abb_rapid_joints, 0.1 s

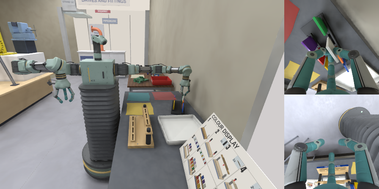R joints 104 39 -87 121 -113 115 82, 401 -149 229, 0 1 -100, -79 61 0, 44, tips 0 -30 146, 26 15 147, -26 15 146. L joints 101 114 -90 65 -139 119 -18, 81 795 133, 0 0 -100, 31 95 0, 5, tips 0 13 147, 6 -6 145, -7 -6 144. Torso joints 341. Base. Camera 1294 307 617, -93 7 -37, 7 100 1
T_ROB_R: MoveAbsJ [103.5,39.2,-87.0,121.0,-113.3,114.9,82.4], vmax, fine, tool0;
T_ROB_R: g_MoveTo 43.8;
T_ROB_R: Set_thumb [0.0,-30.2,146.3];
T_ROB_R: Set_index [25.6,14.7,146.6];
T_ROB_R: Set_middle [-26.0,14.8,146.1];
T_ROB_L: MoveAbsJ [101.1,114.0,-90.3,65.3,-138.9,119.2,-17.5], vmax, fine, tool0;
T_ROB_L: g_MoveTo 4.5;
T_ROB_L: Set_thumb [0.0,13.1,146.7];
T_ROB_L: Set_index [6.5,-5.5,144.9];
T_ROB_L: Set_middle [-7.1,-5.8,144.3];
Set_torso [341.3];
Set_base [0.0,0.0,0.0];

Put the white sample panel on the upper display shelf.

T_ROB_R: g_MoveTo 44.1;
T_ROB_R: Set_thumb [0.0,-30.0,146.1];
T_ROB_R: Set_index [25.5,14.9,146.6];
T_ROB_R: Set_middle [-27.0,15.5,146.2];
T_ROB_L: MoveAbsJ [88.9,112.9,-76.0,65.1,-140.6,127.2,-21.5], vmax, fine, tool0;
T_ROB_L: g_MoveTo 0.0;
T_ROB_L: Set_thumb [0.0,-0.9,139.7];
T_ROB_L: Set_index [0.5,5.4,139.8];
T_ROB_L: Set_middle [-2.1,3.2,140.2];
